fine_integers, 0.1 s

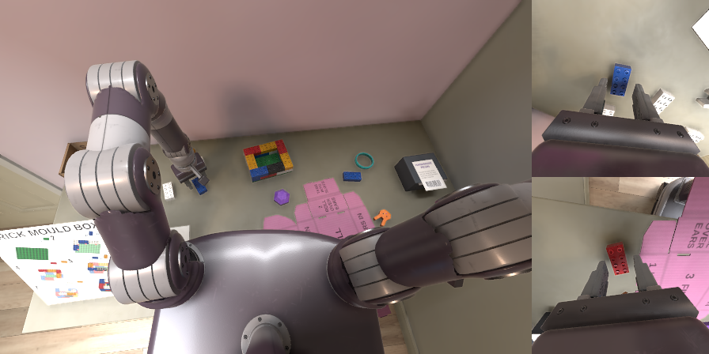R 136 -446 54, 0 1 -100, -41 91 1, 46. L 391 244 58, 1 0 -100, -56 83 0, 46. Base. Head 0 63. Camera 5 -1 844, 45 0 -89, 0 -100 0
13640,-44620,5399,6648,-30702,-106,4617,39050,24359,5784,-9106,30009,-1,4617,0,0,0,-14,10986

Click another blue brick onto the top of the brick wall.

13636,-44608,5399,6648,-30704,-108,4617,39089,24375,5601,-9103,30008,0,4617,-10,12,4,-18,10985
